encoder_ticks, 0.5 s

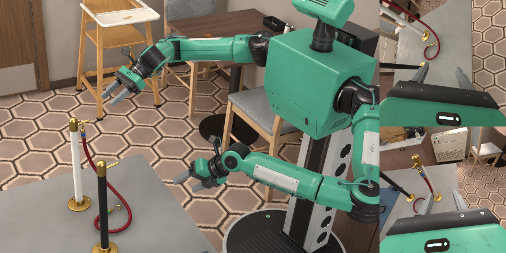R joints 63 57 -50 112 -140 67 48, 708 -321 318, 86 4 -51, 4 -100 -2, 51. L joints 77 41 -83 106 -109 48 -46, 644 53 178, 40 -57 -72, -78 20 -60, 70. Torso joints 633. Camera 1410 1034 1209, -51 -66 -55, -81 58 6
2764,2699,1476,3326,458,2811,2594,51,2926,2513,1104,3255,805,2594,1529,70,633

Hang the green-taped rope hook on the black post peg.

2763,2699,1476,3326,457,2810,2594,51,2965,2379,1027,3122,765,2628,1355,59,634
